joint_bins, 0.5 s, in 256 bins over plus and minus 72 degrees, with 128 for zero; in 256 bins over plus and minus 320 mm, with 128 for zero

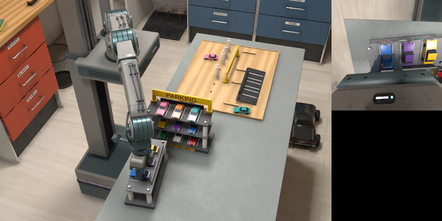R joints 61 66 3 47 -8 69 -63, 387 -609 935, -10 -1 -100, -11 99 0, 28. Torso joints 589. Base. Camera 800 -1412 2041, -26 69 -67, 95 32 -4

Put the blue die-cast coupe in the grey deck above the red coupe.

128 130 128 127 128 127 128 0 128 128 128 128
